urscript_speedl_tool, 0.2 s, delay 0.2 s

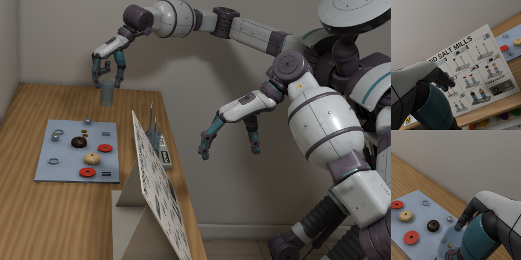R -226 609 1626, 8 98 -18, -90 -1 -43, 28, tips 21 25 153, 22 91 155, 9 55 79. L 164 558 1125, 0 100 0, 95 0 31, 119, tips 22 14 152, 30 -130 154, 6 -130 154. Base. Camera 809, 6 42 91, 99 -13 0

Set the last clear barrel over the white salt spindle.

speedl(in_tool([0.131, -0.174, -0.051, 0.02, -0.04, -0.12]), a=5) # right
rq_move(227) # right
set_thumb([0.000, 0.000, 0.000]) # right
set_index([0.000, 0.000, 0.000]) # right
set_middle([0.000, 0.000, 0.000]) # right
speedl(in_tool([0.000, 0.000, 0.000, 0.00, 0.00, 0.00]), a=5) # left
rq_move(0) # left
set_thumb([0.000, 0.000, 0.000]) # left
set_index([0.000, 0.000, 0.000]) # left
set_middle([0.000, 0.000, 0.000]) # left
set_base([0.000, 0.000, 0.00])
